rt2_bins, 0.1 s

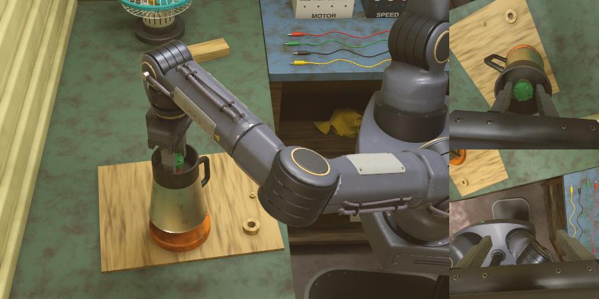R 256 -181 454, 0 0 -100, 0 -100 0, 110. L 544 150 217, 0 0 -100, 25 97 0, 38. Base. Camera 365 1012 1108, 7 -71 -70, -99 -10 0

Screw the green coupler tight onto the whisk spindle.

0 128 128 128 128 128 128 0 128 128 128 126 128 135 166 128 128 128
